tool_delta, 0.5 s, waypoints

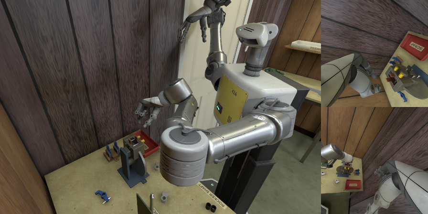R 165 163 881, 0 100 0, -99 0 -15, 104, tips 9 -10 133, 25 112 135, 7 113 135, -11 113 131. L -66 475 613, -42 82 -39, 68 0 -73, 9, tips 16 -32 134, 17 -68 135, 7 -47 80, -11 -43 71. Base. Camera 817, 2 53 85, 100 -3 0

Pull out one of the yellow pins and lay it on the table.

R502502500500500500500 L498500503500500500501t500501500i500499500m500500499r500500500 B426455475
